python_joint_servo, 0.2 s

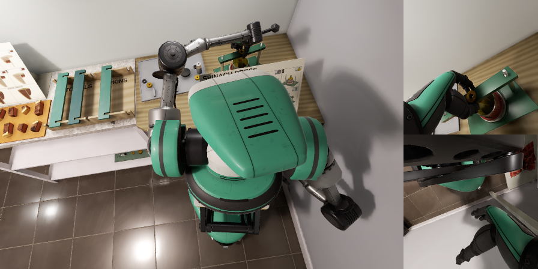R joints -41 34 -21 142 0 -110 1, 37 -255 725, -67 -58 -46, 40 23 -89, 96, tips 15 -12 123, 21 106 124, 4 106 125, -13 107 122, -28 104 102. L joints 117 3 -106 74 76 -83 94, 582 -57 1010, 0 0 -100, -93 -38 0, 32, tips 16 -24 124, 24 -70 125, 7 -70 125, -10 -43 56, -22 -42 51. Torso joints 234. Base. Camera -177 43 1778, 39 9 -91, 4 -100 -8
right.servo_j([-0.718, 0.602, -0.359, 2.471, 0.008, -1.926, 0.010])
right.gripper.move(0.096)
right.move_thumb(0.015, -0.012, 0.123)
right.move_index(0.021, 0.106, 0.124)
right.move_middle(0.004, 0.106, 0.125)
right.move_ring(-0.013, 0.107, 0.122)
right.move_little(-0.028, 0.104, 0.102)
left.servo_j([2.047, 0.050, -1.850, 1.298, 1.321, -1.449, 1.646])
left.gripper.move(0.032)
left.move_thumb(0.016, -0.024, 0.124)
left.move_index(0.024, -0.070, 0.125)
left.move_middle(0.007, -0.070, 0.125)
left.move_ring(-0.010, -0.043, 0.056)
left.move_little(-0.022, -0.042, 0.051)
torso.move(0.234)
base.move(0.000, 0.000, 0.000)

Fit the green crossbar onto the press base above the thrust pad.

left.servo_j([2.050, 0.050, -1.847, 1.300, 1.323, -1.453, 1.646])
left.gripper.move(0.043)
left.move_thumb(0.016, -0.017, 0.124)
left.move_index(0.024, -0.075, 0.125)
left.move_middle(0.007, -0.076, 0.125)
left.move_ring(-0.010, -0.042, 0.058)
left.move_little(-0.022, -0.042, 0.054)
